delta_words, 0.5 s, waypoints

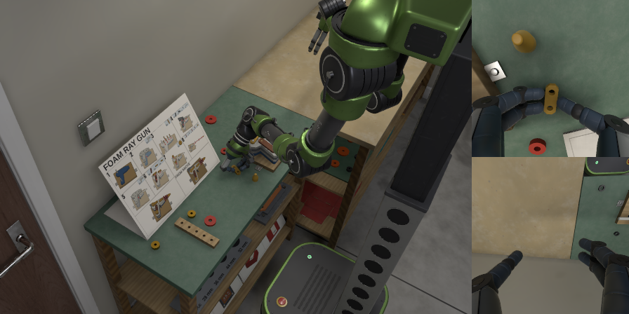R 352 984 1539, -14 97 22, -47 13 -87, 86, tips 0 -52 145, 12 52 147, -12 51 146. L 42 1276 1125, 0 100 0, -84 0 -54, 17, tips 0 17 130, 12 -17 131, -12 -16 131. Base. Camera 1281, 2 73 68, 100 -3 0

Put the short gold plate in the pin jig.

R right 0 open 1t500500500i500500500m500500500 L right 0 close 10t500494499i500505499m500506500 B500500500
